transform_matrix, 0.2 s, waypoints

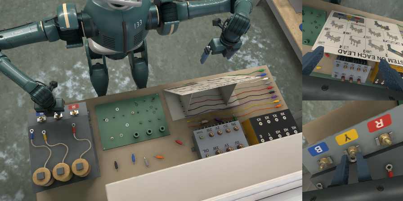R 333 -358 926, -1 0 -100, 17 99 0, 16. L 330 349 1182, 0 0 -100, 0 100 0, 110. Base. Camera 763 -141 1987, -35 20 -92, 25 96 11
right matrix: -0.986 0.166 -0.008 0.333 0.166 0.986 0.003 -0.358 0.008 0.002 -1.000 0.926; gripper: 0.016
left matrix: -1.000 -0.002 0.000 0.330 -0.002 1.000 -0.001 0.349 0.000 -0.001 -1.000 1.182; gripper: 0.110
base: 0.000 0.000 0.000

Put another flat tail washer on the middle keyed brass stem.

right matrix: -0.986 0.166 -0.008 0.334 0.166 0.986 0.003 -0.358 0.008 0.002 -1.000 0.924; gripper: 0.011
left matrix: -1.000 -0.002 0.000 0.329 -0.002 1.000 -0.001 0.349 0.000 -0.001 -1.000 1.182
